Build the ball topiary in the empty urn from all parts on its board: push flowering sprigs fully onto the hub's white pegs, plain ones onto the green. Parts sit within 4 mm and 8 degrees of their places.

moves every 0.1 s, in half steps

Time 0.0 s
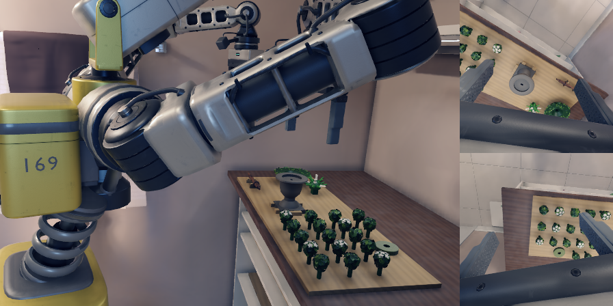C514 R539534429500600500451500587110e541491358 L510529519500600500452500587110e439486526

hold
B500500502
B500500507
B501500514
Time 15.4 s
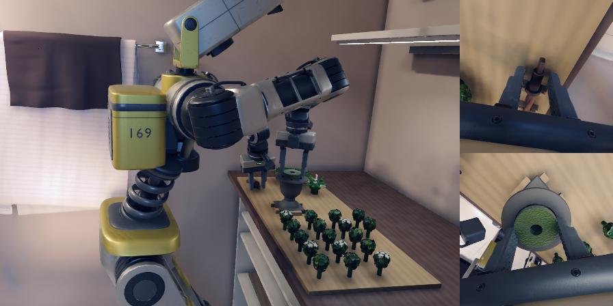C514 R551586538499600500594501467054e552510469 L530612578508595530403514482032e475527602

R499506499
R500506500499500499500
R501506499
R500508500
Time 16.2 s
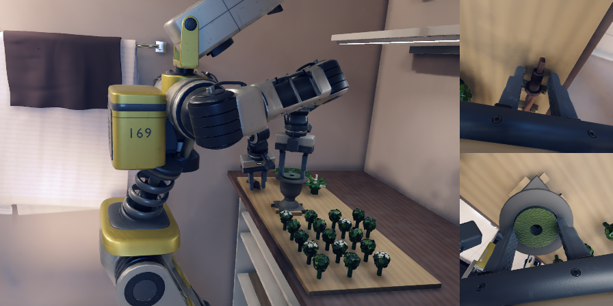C514 R551588538500600499594500467053e552511469 L530612578508595530403514482032e475527602

hold
R500500500500500500513 L500500500500500500468
hold
hold
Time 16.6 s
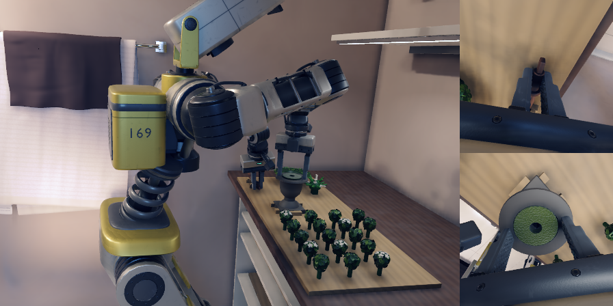C514 R551588538500600500594500467066e552511469 L530612578508595530403514482012e475527602

hold
R500496500500502500500 L500496500
R504478499500508500500 L500476500494500500500
R511456498499514501500 L502452496489500499500
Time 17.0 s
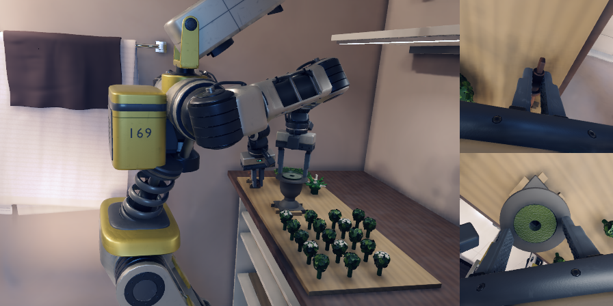C514 R552585538500600499593500463066e552510469 L530609578508596527403514482012e473527602

R519450494500524503500 L503432489479502497500
R523458493498532504500 L507420481469504498500
R524464494498536504500 L514422468463506498500
R522468494498536504500 L521430457462504497500
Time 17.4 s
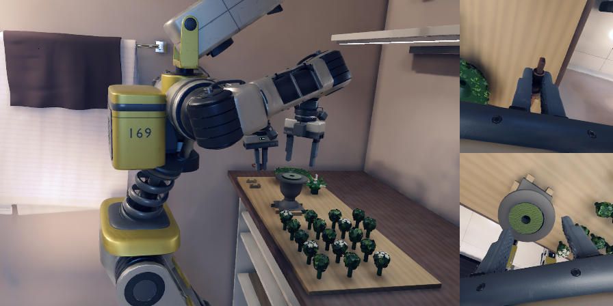C514 R557576536497600499581502442066e553506467 L532592572511599503402511482012e464523603

R523468493498536504500 L525436450462504497500e500484497
R524468494496536504500 L527438449462504499500e504480499
R524468494496536504500 L525438448462504499500
R524470494498534504500 L525436448462504497500
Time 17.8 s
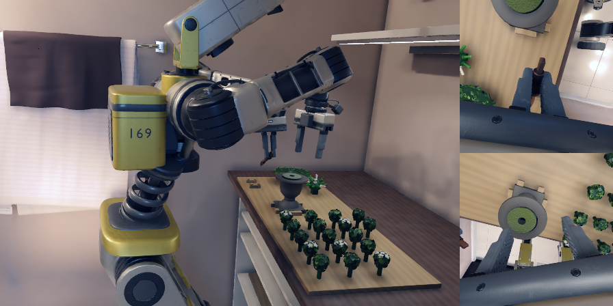C514 R562569535493600498562503422066e552504466 L537578561512596475402508482012e464520603

R524470494498534504500 L525434448462504497500
R523468493498536504500 L524436449462504497500
R524468494497536503500 L524438452462504497500
R524470494497536503500 L524440455463504498500
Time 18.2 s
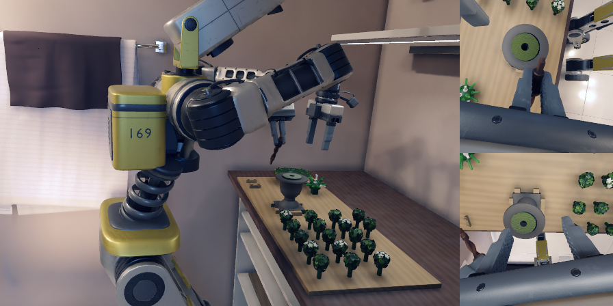C514 R567562534490599499539503408066e552503465 L543564550513585448402505483012e467519603

R517476495497536505500 L522448459463504498500
R513480496497534505500 L520458466460504498500
R503488500498534504500 L517468474460504498500
R494496503498536504500 L517474480462504497500
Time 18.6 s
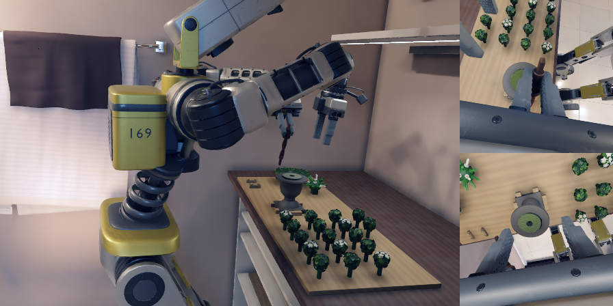C514 R569558533486599500513502401066e552502466 L547555543512566426401502486012e470521602

R493500501497536503500 L518476481462504497500
R493500504497534503500 L517476482462504497500e514512498
R493500504498530504500 L514476482463504498500
R494500503498526504500 L514480482465504497500
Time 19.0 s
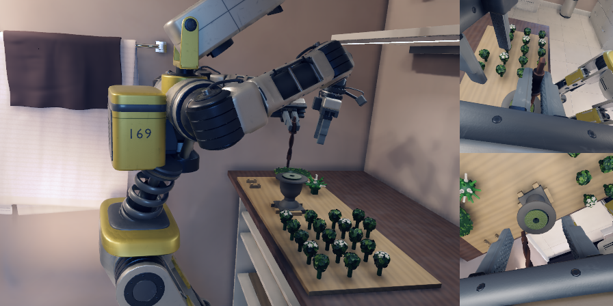C514 R568558534483599502488500401066e552502465 L550550539511542410401501488012e473524602

L511500479469504498500
R500500500500504500500 L508518479475502499500
L505516488
L502506496496500498500
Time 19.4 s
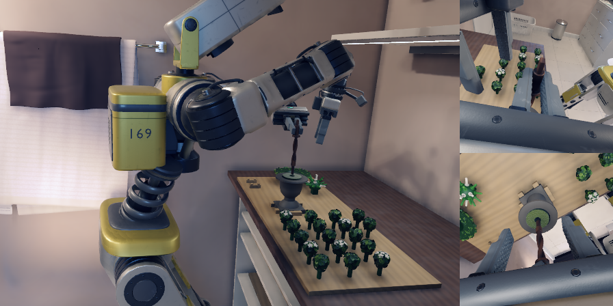C514 R568558534483599503483500401066e552501465 L552552536510528405401500490012e476530602

hold
hold
L500504500501502501500
L500508500
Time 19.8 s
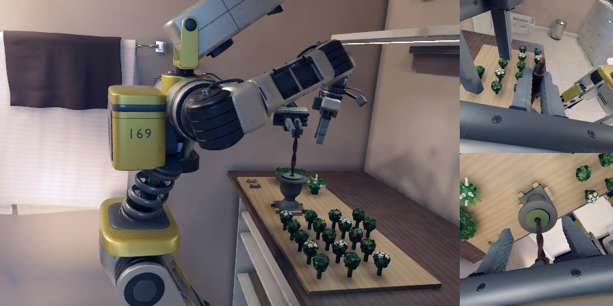C514 R568558534483599503484500401066e552501465 L552553536509528404400500491012e476530601

L500512500
L500514500
L500510497
L499506496
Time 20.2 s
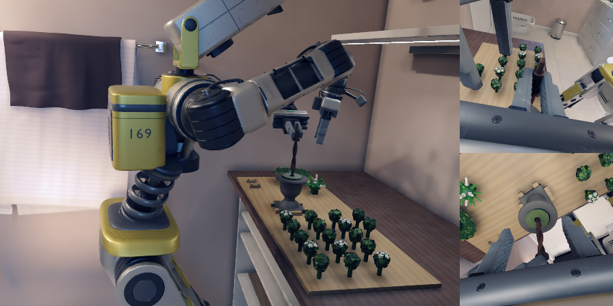C514 R568558534483599503484500401066e552501465 L552555535509528404400500491012e477531601

hold
hold
L500500503
L501500504
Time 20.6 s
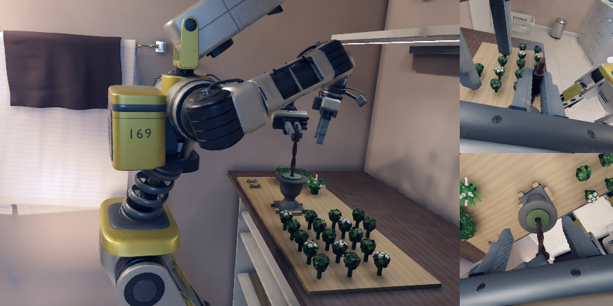C514 R568558534483599503484500401066e552501465 L552555535509528405400500491012e477531601

L501502504
L501506501
L500510500
L500512500
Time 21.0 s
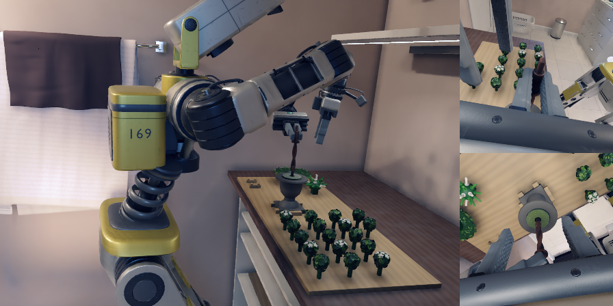C514 R568558534483599503484500401066e552501465 L552557536509528404400500491012e477531601

hold
hold
hold
L500508500
L500516500
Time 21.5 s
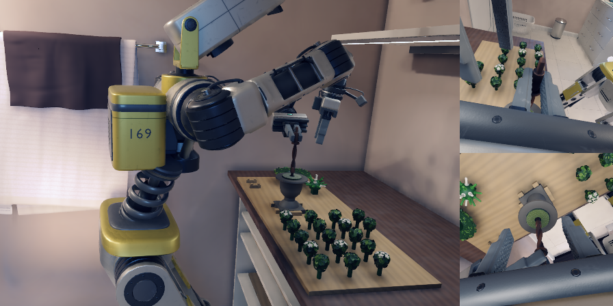C514 R568558534483599503484500401066e552501465 L552558536509528404400500491012e477532601

L500520500
L500520500
L501518499
L501516499
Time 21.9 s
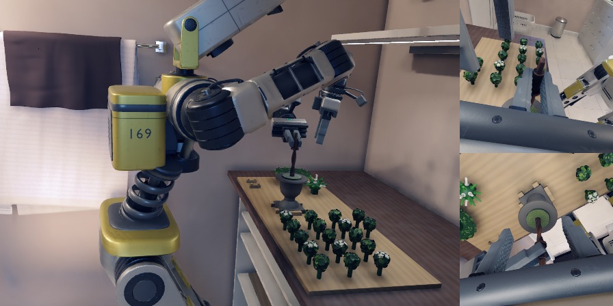C514 R568558534483599503484500401066e552501465 L552562536509528404400500491012e477534601

L500510500
hold
hold
R498510477503508506473e514484468 L500500500500500500534
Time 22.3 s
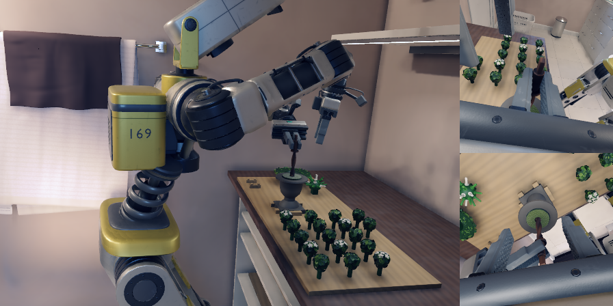C514 R568558534483599503484500401066e552501465 L552563536509528404400500491012e478534601

R497518449505518509500e534478430 L501498504
R498524429508524512500e541482404 L497484521504500502500
R497528422509526516500e538490396 L495470539513500502500
R497528416508528517500 L493480544522500504500
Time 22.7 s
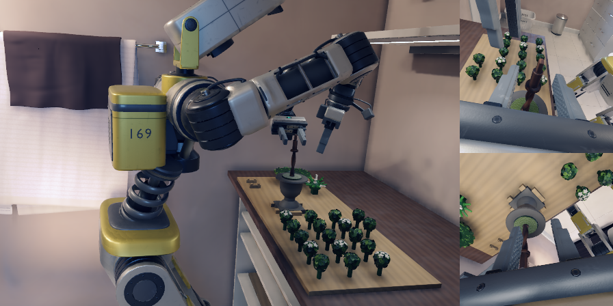C514 R567563520476596512468503405039e560498446 L552560540509532406400499491046e476532601

R497528416508528517500 L494496538532500506500
R497530416509528516500 L493502534535500506500
R497530416509528516500 L493504534535500506500
R497528416509528516500 L494508535535496506500
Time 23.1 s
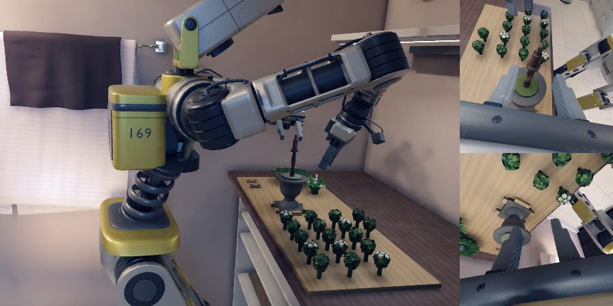C514 R566570502468592524447504415039e564499422 L550560548507555417401497490046e475526602

R499530418509526516500 L498512537535492506500e487472501
R499530418508526517500 L501520534531486502500e483476502
R499528421508526517500 L505526533528480499500
R498524429508524515500 L507530532528476499500
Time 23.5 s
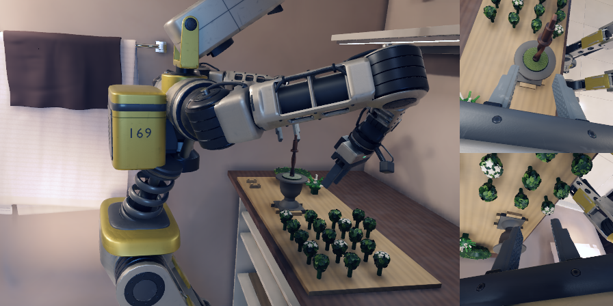C514 R566576484463585538431502428039e562505400 L550564556513573433402499479046e471521602

R500520443507520510500e480538430 L507530532527474497500
R500512467503510506500e488528460 L505530533527474497500
Re496512487 L505532533526476499500
L507532534526476499500
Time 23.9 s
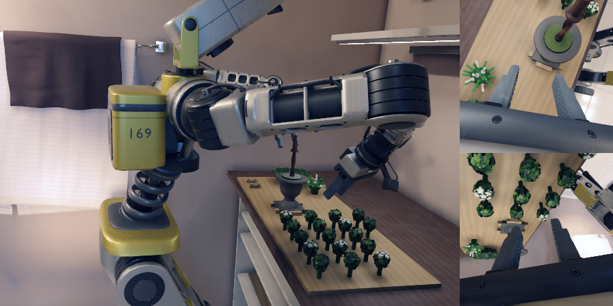C514 R566579476463582544424500435039e559510390 L551571563526585453408507461046e467520603

L507530534527474497500
R500500500500500500500 L505528533527474497500
L504528534526476499500
L504528534526476499500
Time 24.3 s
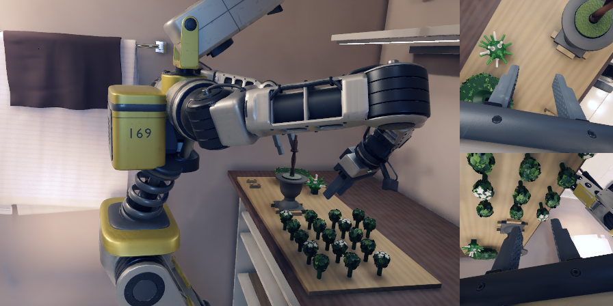C514 R566579476463582544424500435039e559511390 L553577570534591477417517447046e465520603

L504528534527476497500
L504528534527474497500
L504526534526474496500
L504528534527476497500
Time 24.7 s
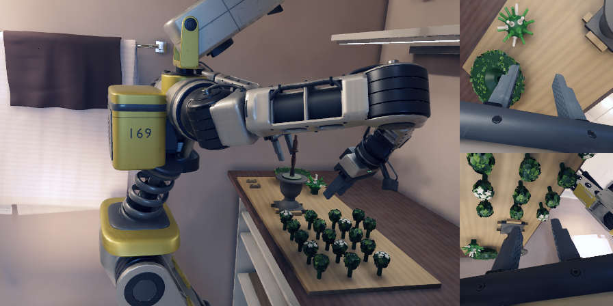C514 R566579476463582544424500435039e559511390 L553583578538593502429531437046e466520603

L502526536527476497500
L501526534526474499500
L501526534526474499500e534496493
L502526536527474497500
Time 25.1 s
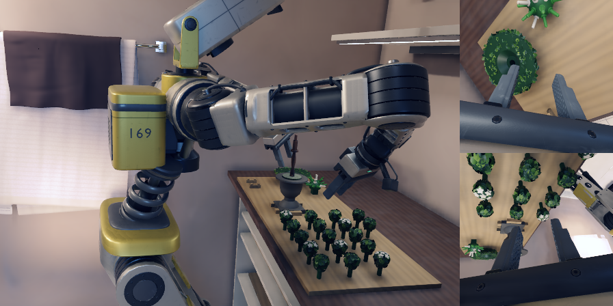C514 R566579476463582544424500435039e559510390 L554589585536589527442545432046e472520602

L502528536526476496500
L506548537520480498500
L514564536514486498500
L514560528507494499500
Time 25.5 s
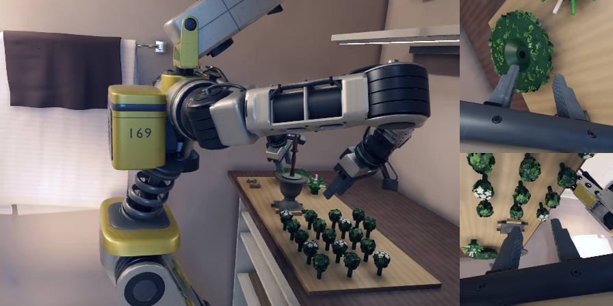C514 R566579476463582544424500435039e559510390 L556599593533583546453556432046e481523600

L512544522
L512534519
L511528515
L507518507
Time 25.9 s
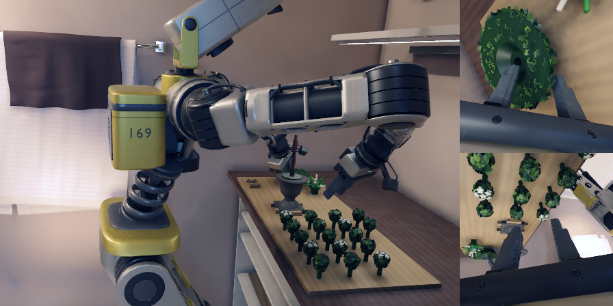C514 R566579476463582544424500435039e559510390 L558608598532582547454557432046e484527599

hold
hold
hold
L500498500500500500484
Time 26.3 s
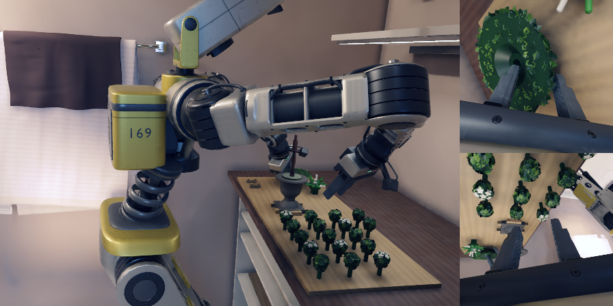C514 R566579476463582544424500435039e559510390 L559609598532582547453557432041e484527599

hold
hold
hold
L500486500500500500496
L499458496e491476502
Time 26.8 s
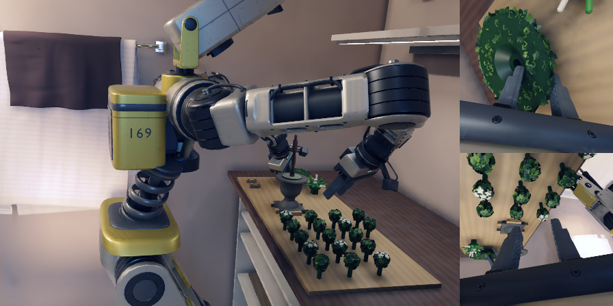C514 R566579476463582544424500435039e559510390 L559607598532582547453557432034e484527599

L498430489
L495408480
L493398471
L491398460
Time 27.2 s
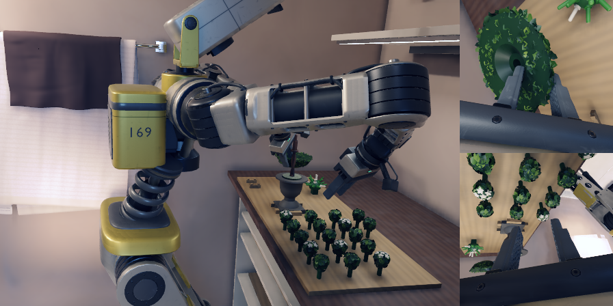C514 R566579476463582544424500435039e559510390 L558589594533582547453557432034e480519600

L487404447e499458493
L485412435e511458488
L484418428e516458485
L483424424
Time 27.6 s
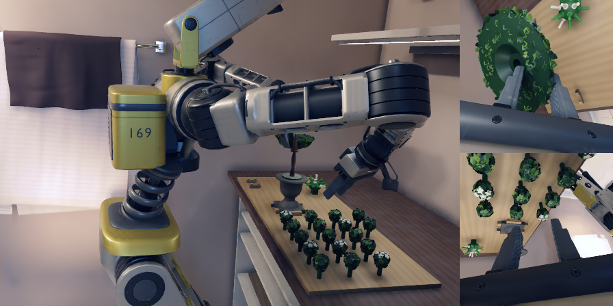C514 R566579476463582544424500435039e559510390 L554569580533582547453557432034e480510598

L483426421
L482428420
L480430418
L480434415
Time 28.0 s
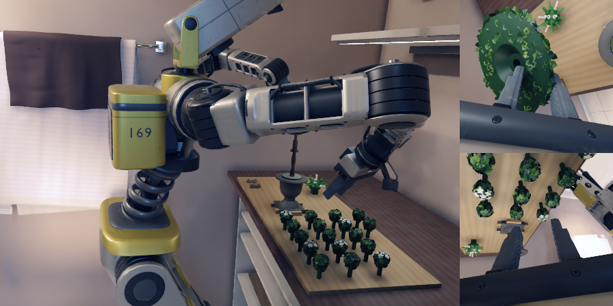C514 R566579476463582544424500435039e559510390 L551555565533582547453557432034e487501593

L482450417e538450455
L482476420
L486492440
L494500473
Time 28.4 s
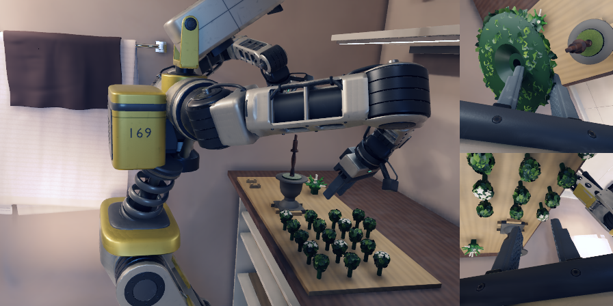C514 R566579476463582544424500435039e559510390 L546546546532582547453557433034e495493584

hold
hold
hold
L501500477
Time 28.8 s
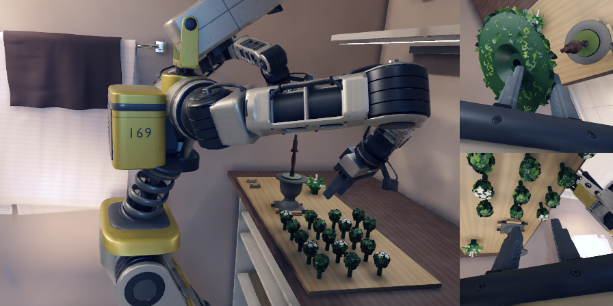C514 R566579476463582544424500435039e559510390 L546546546532582547453557432034e495493584

L501500453
L502500439e537476451
L500502441e527462443
L501506456e519472456
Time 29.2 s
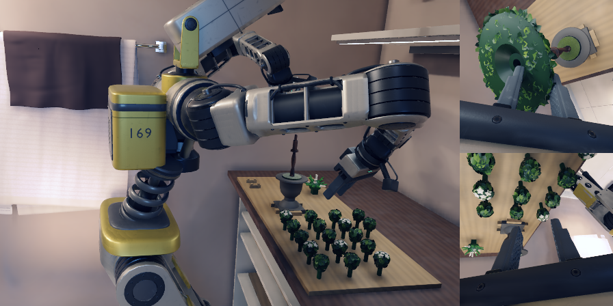C514 R566579476463582544424500435039e559510390 L546546534532582547453557432034e502487574

L501508475500500500500
L500514492
L500516497
L500520500
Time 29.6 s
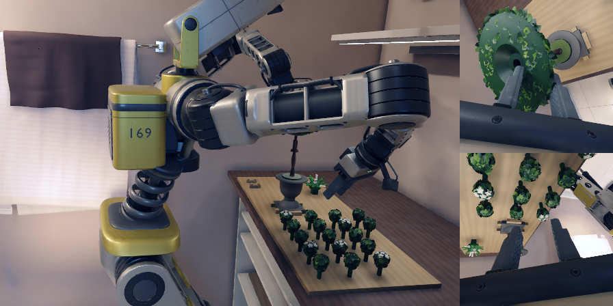C514 R566579476463582544424500435039e559510390 L547548531532582547453557432034e505487571

L500520500
L500516500
L500512500
L500510500
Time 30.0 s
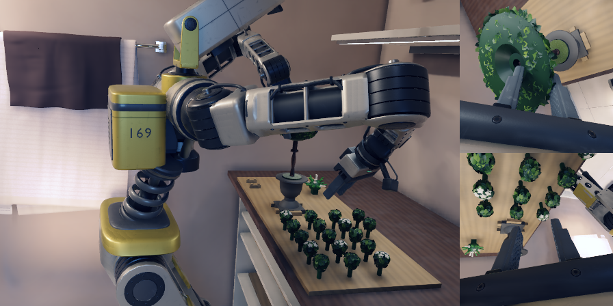C514 R566579476463582544424500435039e559510390 L546553531532582547453557432034e506488571

L500510500
hold
hold
hold
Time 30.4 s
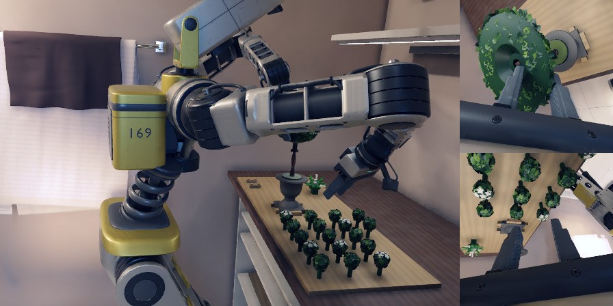C514 R566579476463582544424500435039e559510390 L547554531532582547453557432034e507489571

L500510500
L500518500
L500522500
L500522500
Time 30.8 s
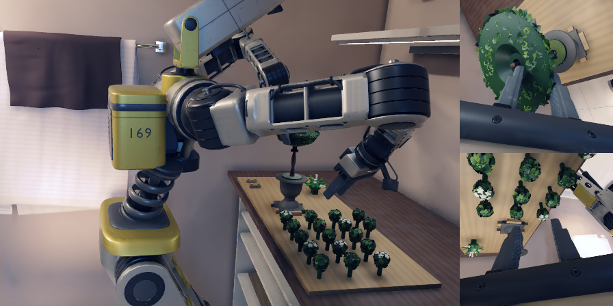C514 R566579476463582544424500435039e559510390 L547557531532582547453557432034e508490570

L500518500
L500514500
L500508500
hold
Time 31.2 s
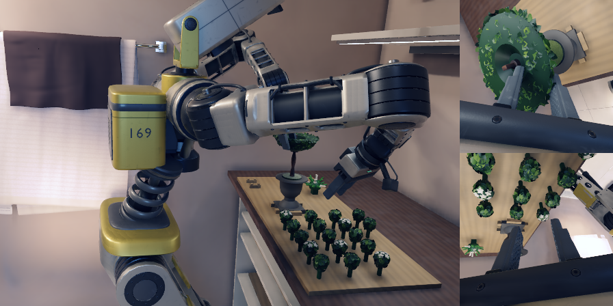C514 R566579476463582544424500435039e559510390 L547560531532582547453557432034e509492570

hold
L500500500500500500510
L500500500500500500508
hold
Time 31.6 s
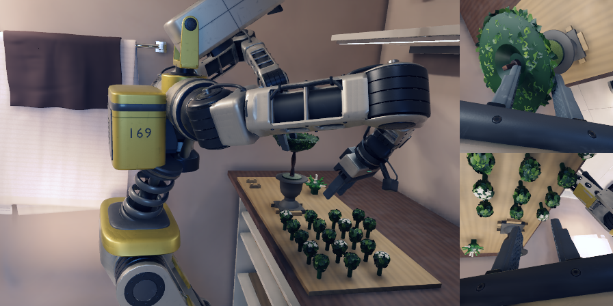C514 R566579476463582544424500435039e559510390 L546560531532582547453557432042e509492570

hold
L497490494
L491470487499500501500
L488448484496504504500
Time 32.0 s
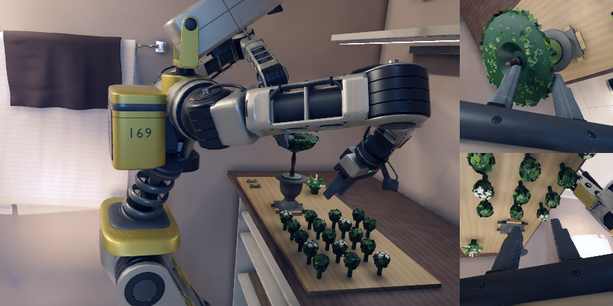C514 R566579476463582544424500435039e559510390 L545556529532583546453556432042e509490570

L491430490494510508500
L508440515489514512500
L531474553488516516500
L547502579488516516500e460534563
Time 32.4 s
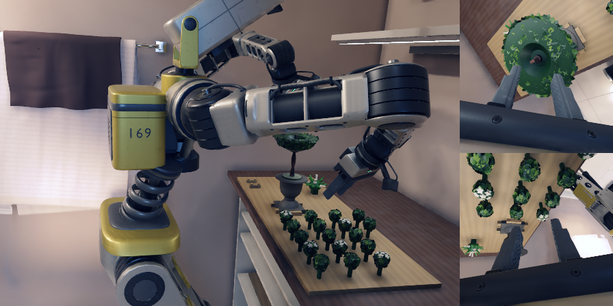C514 R566579476463582544424500435039e559510390 L549547535528589536440545434042e501490577

L551512586488516514500
L551512583488516514500
L552512585488516514500
L552510585488516514500
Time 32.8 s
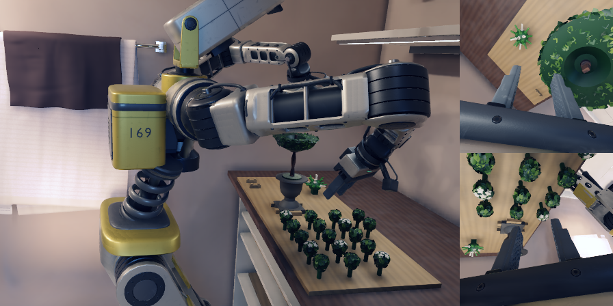C514 R566579476463582544424500435039e559510390 L560549554521595524429532438042e494499587

L549510585489516515500
L551514583489518515500
L549518582488518514500
L547534573488516514500
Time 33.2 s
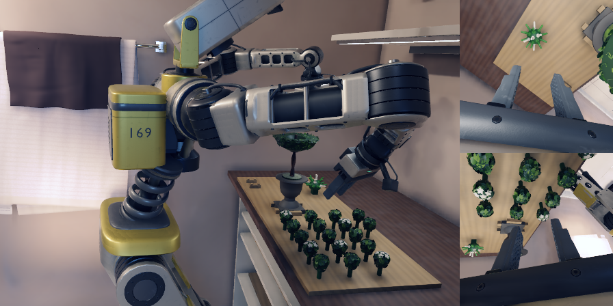C514 R566579476463582544424500435039e559510390 L570552570513598514419519444042e496505590

L542558556488516514500
L534580534489514512500
L523594514492512510500
L517602498495510507500
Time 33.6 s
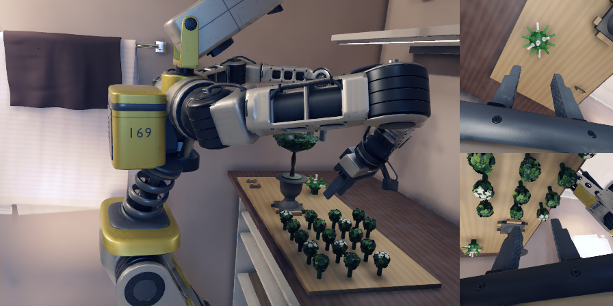C514 R566579476463582544424500435039e559510390 L577571579504600504412506452042e503514587

L513604494495508507500e523542487
L512596495494508505500
L510582493496506504500
L506556495497504503500
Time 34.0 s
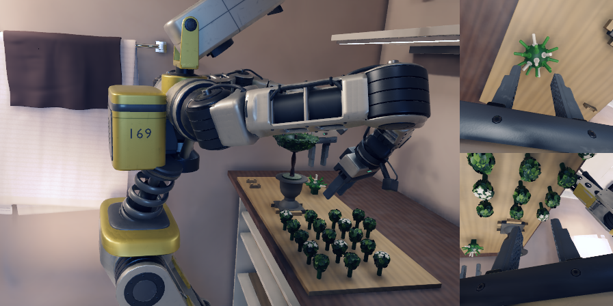C514 R566579476463582543424500435039e559511390 L580591578500600500410500456042e508524584

L503524497
hold
hold
hold
hold
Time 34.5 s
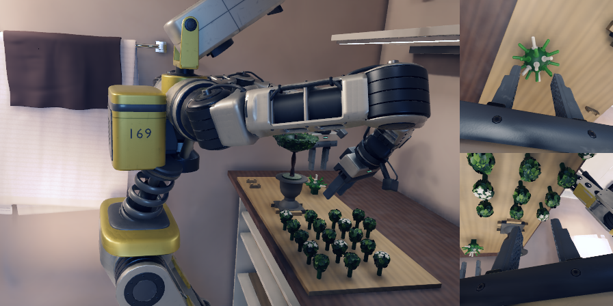C514 R566579476463582544424500435039e559511390 L580592578500600500410500457042e509525584

L500500500500482500475
L500500500500462500500
L500500500500442500500
L500500500500426500500
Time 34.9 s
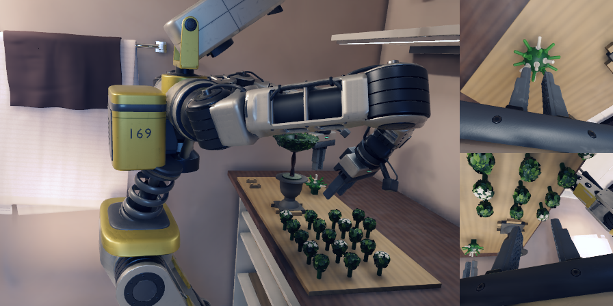C514 R566579476463582544424500435039e559511390 L580592578500600500429500429017e509525584

L500500500500418500500
L500500500500418500500
L500500500501418501500
L500500500501418501500
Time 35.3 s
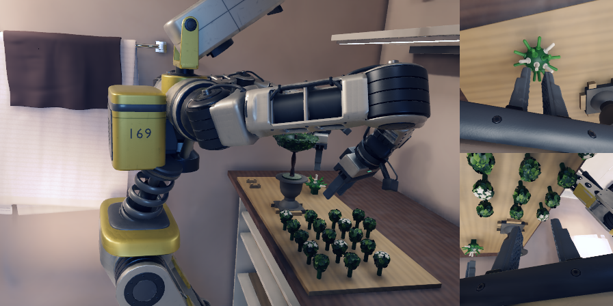C514 R566579476463582544424500435039e559511390 L580592578499600500484500401017e509525583

L500500500500416500500e503488497
L500500500500420500500
L500500500500436500500
L500504500500454500500
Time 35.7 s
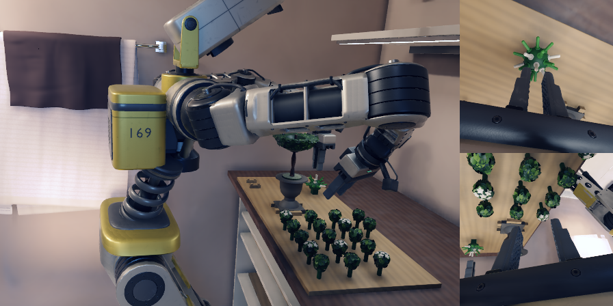C514 R566579476463582544424500435039e559510390 L580592578500600500536500407017e510523583

L499518501500474500500
L497534500
L499536499
L500530500
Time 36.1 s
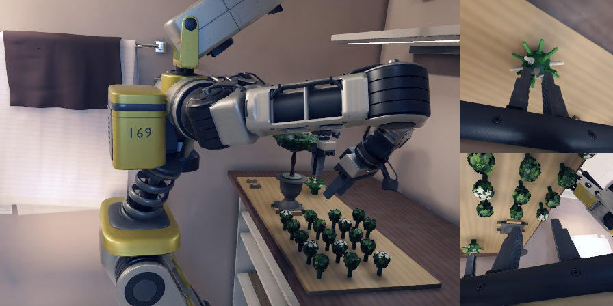C514 R566579476463582544424500435039e559510390 L580599577499600500543500410017e510526583

L501516501
hold
hold
hold
R504510475500500500503 L500500500500500500483
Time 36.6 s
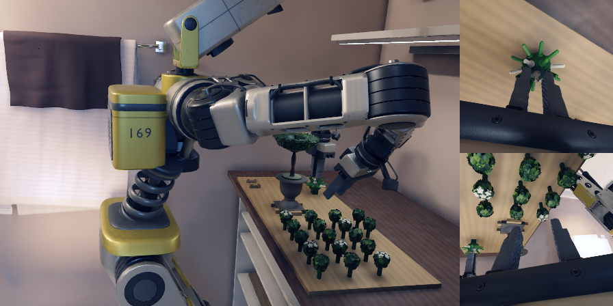C514 R566579476463582544424500435039e559510390 L580600578499600500543500410017e511527582

R510522448 L500496500
R514530429 L499480499
R516534419e469538445 L497462500500498500500
R517536415 L489444499500488500500
